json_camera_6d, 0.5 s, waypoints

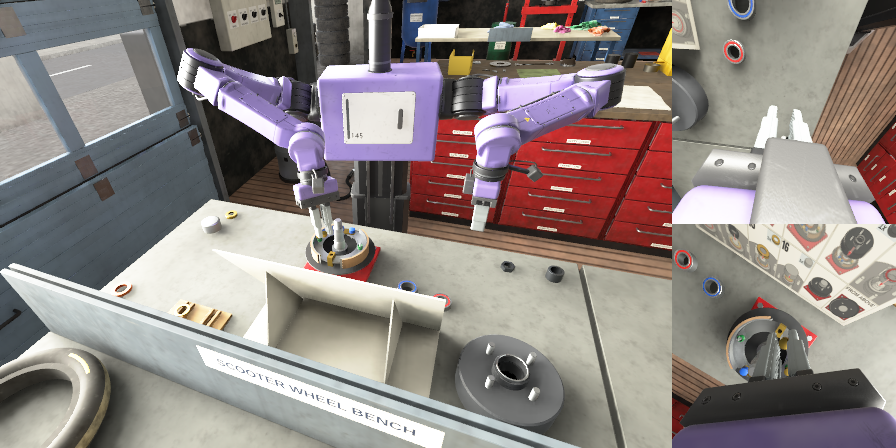R -30 16 851, 17 93 34, -92 27 -28, 15. L 334 -5 820, 7 81 59, 37 -57 73, 21. Base. Camera 672, -7 -81 -59
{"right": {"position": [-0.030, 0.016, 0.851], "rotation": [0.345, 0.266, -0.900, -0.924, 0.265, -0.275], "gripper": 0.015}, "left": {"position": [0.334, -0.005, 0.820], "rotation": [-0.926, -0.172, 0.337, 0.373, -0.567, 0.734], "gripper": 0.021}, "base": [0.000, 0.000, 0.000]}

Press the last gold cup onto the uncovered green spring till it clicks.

{"right": {"position": [0.059, 0.009, 0.880], "rotation": [0.699, 0.098, -0.708, -0.656, 0.480, -0.582], "gripper": 0.000}, "left": {"position": [0.334, -0.006, 0.819], "rotation": [-0.926, -0.172, 0.337, 0.373, -0.568, 0.734], "gripper": 0.021}, "base": [0.000, 0.000, 0.000]}
